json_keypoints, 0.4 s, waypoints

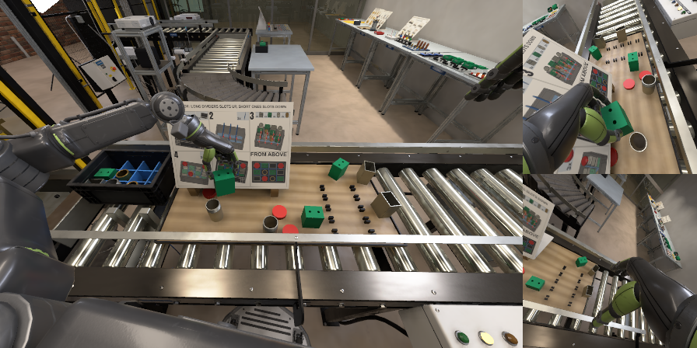R 404 -294 436, 0 0 -100, 100 0 0, 96, tips 15 -12 123, 21 106 124, 4 106 125, -13 107 122, -28 104 102. L 437 190 174, -25 -4 -97, -52 85 10, 35, tips 15 -13 124, 15 -80 125, 6 -45 63, -10 -42 56, -22 -41 51. Base. Head 10 47. Camera 101 14 559, 67 12 -73, 17 -98 0
{"right": {"points": [403.8, -293.7, 555.9, 345.7, -293.6, 435.9, 461.7, -293.7, 435.8], "thumb": [15.0, -12.0, 123.1], "index": [21.1, 105.6, 124.2], "middle": [4.0, 106.3, 125.3], "ring": [-12.5, 106.7, 121.6], "little": [-28.1, 104.4, 102.2]}, "left": {"points": [467.3, 195.0, 290.2, 423.0, 213.4, 176.8, 451.4, 167.1, 171.4], "thumb": [14.8, -12.6, 124.4], "index": [14.7, -79.6, 125.3], "middle": [6.2, -44.8, 63.0], "ring": [-9.9, -42.0, 56.1], "little": [-21.8, -41.1, 50.8]}, "base": [0.0, 0.0, 0.000], "head": [0.175, 0.819]}

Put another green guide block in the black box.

{"right": {"points": [403.9, -293.8, 555.7, 345.7, -293.8, 435.8, 461.7, -293.9, 435.7], "thumb": [14.9, -12.0, 123.1]}, "left": {"points": [479.6, 278.0, 307.1, 423.4, 282.2, 199.3, 455.2, 260.8, 189.2], "thumb": [16.1, -36.0, 120.5], "index": [17.0, -57.6, 121.4], "middle": [6.3, -44.9, 63.0], "ring": [-10.4, -41.5, 56.6], "little": [-21.4, -41.1, 50.7]}}
